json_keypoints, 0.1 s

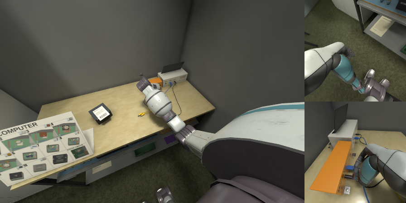R 757 -400 839, 51 -4 -86, -27 -96 -11, 0, tips 24 47 133, 27 67 136, 9 55 79. L 138 238 651, -18 -44 -88, -40 -79 47, 119, tips 21 14 152, 30 -130 154, 6 -130 154. Base. Head -31 49. Camera 149 -40 1496, 56 -33 -76, -51 -86 0
{"right": {"points": [696.1, -395.1, 942.5, 760.0, -390.9, 840.5, 754.6, -410.0, 838.3], "thumb": [23.9, 46.8, 133.3], "index": [27.4, 66.7, 136.2], "middle": [8.9, 55.5, 79.1]}, "left": {"points": [159.5, 290.8, 756.5, 110.5, 183.2, 683.9, 165.5, 292.6, 618.0], "thumb": [21.4, 13.5, 151.9], "index": [29.9, -129.6, 153.6], "middle": [5.8, -130.1, 154.5]}, "base": [0.0, 0.0, 0.000], "head": [-0.535, 0.856]}

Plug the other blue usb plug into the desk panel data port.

{"right": {"points": [695.7, -394.7, 943.2, 759.3, -390.3, 841.1, 754.1, -409.4, 838.9], "thumb": [24.9, 44.8, 132.3], "index": [27.4, 70.7, 134.2], "middle": [8.9, 54.5, 87.1]}, "left": {"points": [159.4, 290.8, 756.7, 110.5, 183.3, 684.1, 165.5, 292.6, 618.2], "index": [29.9, -129.5, 153.6], "middle": [5.8, -130.0, 154.5]}, "base": [-0.1, 0.0, 0.000]}
